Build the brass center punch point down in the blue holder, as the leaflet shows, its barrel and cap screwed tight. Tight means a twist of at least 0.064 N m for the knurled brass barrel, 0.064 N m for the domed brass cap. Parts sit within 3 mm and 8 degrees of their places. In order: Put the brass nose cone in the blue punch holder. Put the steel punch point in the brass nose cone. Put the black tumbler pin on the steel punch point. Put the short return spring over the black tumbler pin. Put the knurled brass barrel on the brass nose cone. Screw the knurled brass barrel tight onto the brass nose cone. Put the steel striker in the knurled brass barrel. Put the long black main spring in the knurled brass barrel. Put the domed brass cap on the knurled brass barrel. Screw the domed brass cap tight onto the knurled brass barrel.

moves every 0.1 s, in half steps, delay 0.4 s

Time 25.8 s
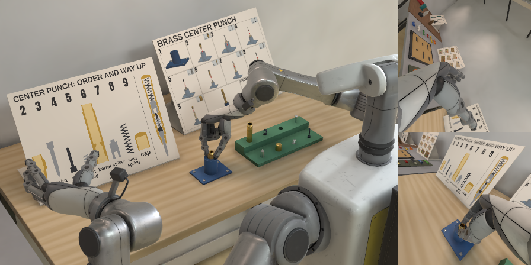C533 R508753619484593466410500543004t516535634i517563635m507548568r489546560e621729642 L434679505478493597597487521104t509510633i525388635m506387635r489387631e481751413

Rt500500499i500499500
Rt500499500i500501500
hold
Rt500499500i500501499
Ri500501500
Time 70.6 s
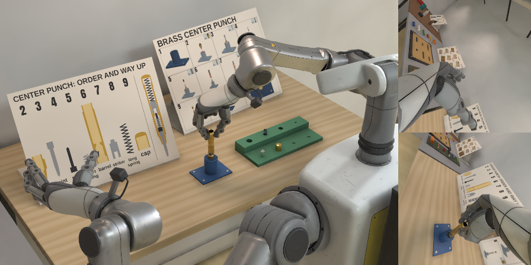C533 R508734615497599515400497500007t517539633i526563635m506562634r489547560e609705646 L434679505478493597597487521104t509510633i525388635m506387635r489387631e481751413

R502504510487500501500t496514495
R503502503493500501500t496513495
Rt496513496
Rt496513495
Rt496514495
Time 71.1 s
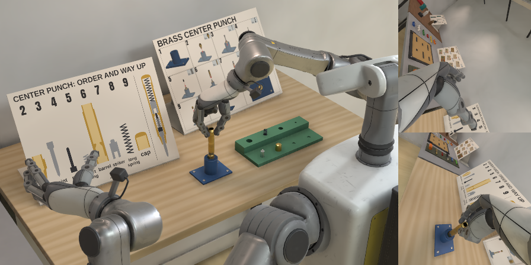C533 R508735618498600501400498501007t517539633i526563635m506562635r489547560e612710646 L435679505478493597597487521104t509510633i525388635m506387635r489387631e480751413

Rt496514495
Rt496514495
R503498499500504500500t496515495i498491497
R503498499503516499500t496515495
R501500498503534499500t496515495
R502500496503568499500t496514495
R502500496502596496500t495514495e448462494
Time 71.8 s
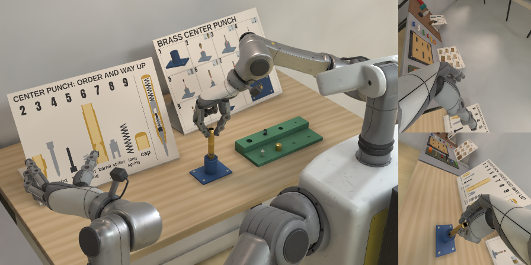C533 R508735618497600498400497501007t517539633i525563635m506562635r489547560e613711646 L434679505478493597597487521104t509510633i525388635m506387635r489387631e481751413

R501498498501612498500t495514495
R499500497501616498500t495514495e405452478
R500500496501616498500t495514495i499492497e401414467
R501500498500616496500t495514495e399388456
R502500501500616496500t495514495e405392447
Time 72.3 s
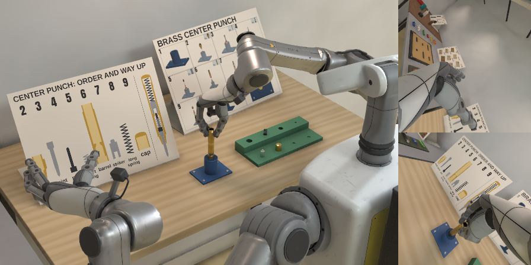C533 R508735618499600500415499553008t517539633i525563635m506562635r489547560e608705645 L435679504478492597597487521104t509510633i525388635m506387635r489387631e481751413

R502498501502616496500t495514495e407402437
R503500499502616496500t495514495i498492497e414416432
R502500501501616498500t495514495e423430431
R502500501501616498500t495514495e433446433
R502500501499616497500t495515495e441462439
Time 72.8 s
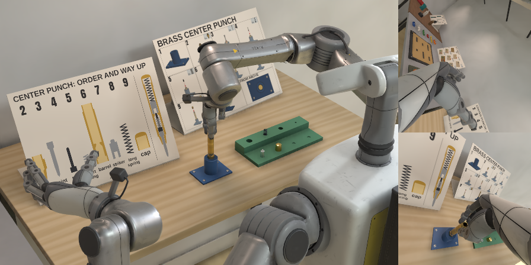C533 R508735618499600499503501600007t517538633i526562635m506562634r489547560e584684637 L434679505478492597597487521104t509510633i525388635m506387635r489387631e480751413

R502498501498616499500t495515495e451474447
R501498503499616502500t495515495e464486461
R501498503499616502500t495515494
R501498503499616502500t494515494e496542516
R503500503497616501500t494515495
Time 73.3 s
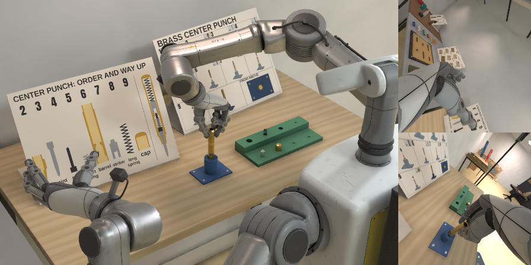C533 R508735618501600500588499548007t517538633i526562635m506562634r489547560e567667620 L434680504478493597597487521104t509510633i525388635m506387635r489387631e481751413

R504500502497616501500t494515495
R504500502497616501500t494516494i498491496
R504500502498616504500t494515494i498491497e572508556
R504498502498616504500t494515494
R506498502498618504500t494515494
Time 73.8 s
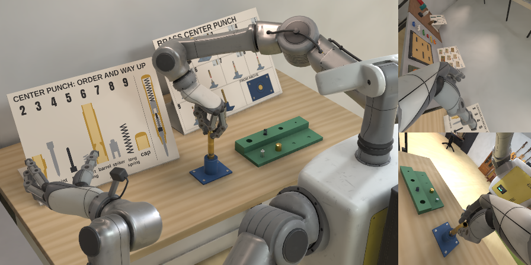C533 R507735618501600501586500448007t517538633i526562635m506562634r489547560e564670620 L434679505478493597597487521104t509510633i525388635m506387635r489387631e481751413

R506498502497616503500t494516494i498490496m500494497e606478546
R504498500498616504500t494516494
R504498500498616504500t494517494
R504498500498618506500t494518493
R504498500500616506500t494518493
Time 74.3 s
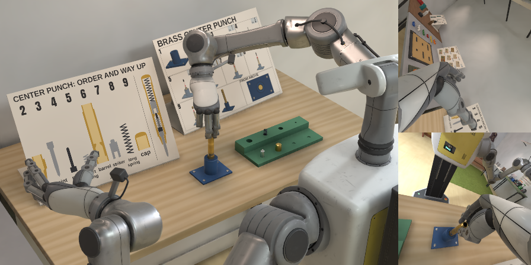C533 R508735619501600502499502400007t517539633i525562635m506562634r489547560e584671633 L435679505478492597597487521104t509510633i525388635m506387635r489387631e481751413

R503498499500616504500t494519493m500493497
R502500496501616503500t494519493i498490496
R502500494501612503500t494519493
R504498500501592503500t494519493
R503496503501560503500t494519493m500494498
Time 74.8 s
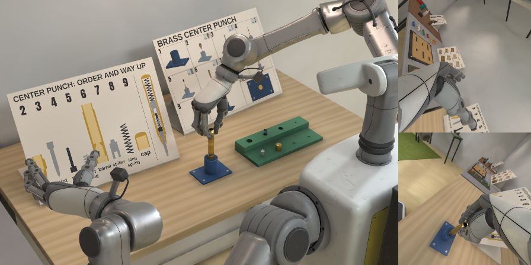C533 R508736618501600501413501450007t517539633i525562635m506562634r489547560e607658637 L435679505478492597597487521104t509510633i525388635m506387635r489387631e481751413

R502498505502528501500t494518493
Rt494518493
Rt494518493
Rt493518493
Rt495513495i499493497m500495498
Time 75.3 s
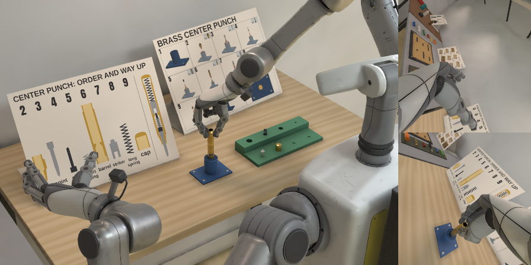C533 R508735618500600499403500525007t517539633i526562635m507562634r489547560e598628613 L434680504478492597597487521104t509510633i525388635m506387635r489387631e481751413

R503498499t498504498i499498499m500498499
Rt500499500i500501500m500501500
R504498502500498500500
R503498499500494500500i500501500m500501500
R503498499500480500500t500499500i500501500m500501500
